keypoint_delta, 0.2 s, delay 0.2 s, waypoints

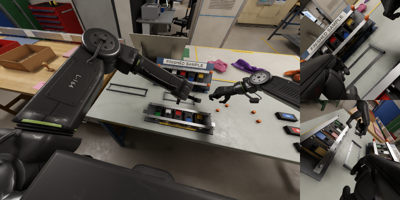R 376 463 349, 0 100 0, -92 0 39, 16, tips 14 19 91, 14 60 92, 5 36 62, -8 34 55, -18 32 50. L 163 457 360, 0 100 1, -31 1 -95, 16, tips 14 -19 90, 14 -59 92, 5 -37 62, -8 -34 55, -18 -33 50. Base. Camera 1424, 0 79 61, 100 0 0

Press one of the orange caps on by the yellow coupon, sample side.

R501500500503501498495500502t500500500i499501500m500500500l500500500 L499500500504501505500501497t500501500m500501500r500500500l500500499 B514392497
